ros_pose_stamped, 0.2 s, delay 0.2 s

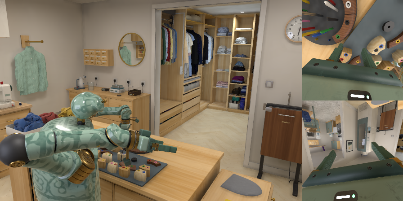R 401 -354 1296, 96 6 -29, -12 97 -21, 110. L 358 494 990, 2 1 -100, -35 -94 -1, 57. Base. Camera 151 -1141 1671, 23 95 -23, 97 -23 1
right_pose: {position: {x: 0.4008, y: -0.3536, z: 1.2962}, orientation: {x: -0.113, y: 0.795, z: -0.049, w: 0.594}}
right_gripper: {position: 0.1100}
left_pose: {position: {x: 0.3578, y: 0.4942, z: 0.9897}, orientation: {x: -0.984, y: 0.177, z: -0.009, w: 0.005}}
left_gripper: {position: 0.0573}
base: {forward: 0.0000, left: 0.0000, turn_left: 0.000}

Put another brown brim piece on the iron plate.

right_pose: {position: {x: 0.4005, y: -0.3538, z: 1.2963}, orientation: {x: -0.113, y: 0.795, z: -0.049, w: 0.594}}
left_pose: {position: {x: 0.2469, y: 0.5002, z: 0.9650}, orientation: {x: -0.936, y: 0.352, z: -0.001, w: 0.001}}
base: {forward: 0.0001, left: 0.0000, turn_left: 0.000}
